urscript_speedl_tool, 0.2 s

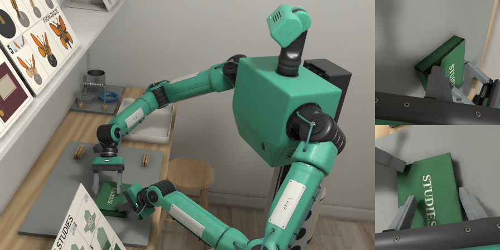R -190 982 1257, 8 78 -62, -99 15 6, 71. L -128 985 1174, -63 67 39, -57 -74 35, 0. Base. Camera 1840, 5 48 88, 99 -10 0

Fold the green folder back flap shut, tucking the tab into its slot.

speedl(in_tool([0.028, 0.009, -0.038, 0.00, 0.00, 0.00]), a=5) # right
rq_move(90) # right
speedl(in_tool([0.000, 0.000, 0.000, 0.00, 0.00, 0.00]), a=5) # left
rq_move(255) # left
set_base([0.000, 0.000, 0.00])
